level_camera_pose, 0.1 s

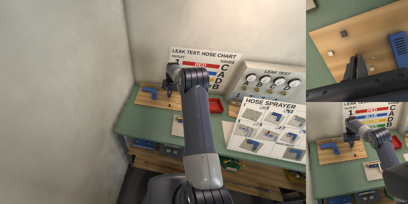R 116 657 658, 0 100 0, -98 -1 21, 6. Base. Camera 1527, 0 74 67, 100 0 0
R529664415500600500402499521006 B500500500

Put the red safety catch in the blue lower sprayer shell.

R529660415500600500402499521000
